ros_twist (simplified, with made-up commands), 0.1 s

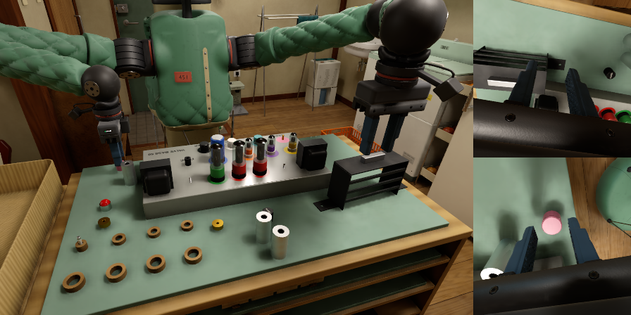R 543 -271 50, 1 0 -100, -100 0 -1, 40. L 908 244 210, 0 0 -100, 0 -100 0, 36. Base. Camera 1303 -129 470, -83 22 -51, 25 97 0

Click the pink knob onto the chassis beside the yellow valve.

right_twist: {linear: {x: 0.001, y: 0.001, z: -0.058}, angular: {x: 0.00, y: 0.00, z: 0.00}}
right_gripper: {position: 0.040}
left_twist: {linear: {x: 0.000, y: 0.000, z: 0.000}, angular: {x: 0.00, y: 0.00, z: 0.00}}
left_gripper: {position: 0.036}
cmd_vel: {linear: {x: 0.000, y: 0.000}, angular: {z: 0.00}}
